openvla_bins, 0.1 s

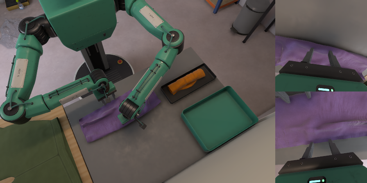R -162 50 1047, 10 53 84, -83 51 -22, 52. L -44 145 1002, -4 33 94, -82 52 -22, 52. Base. Camera 1767, -2 -42 -91

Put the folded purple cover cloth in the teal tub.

131 129 134 128 128 128 121 126 133 132 128 128 128 120 128 128 128
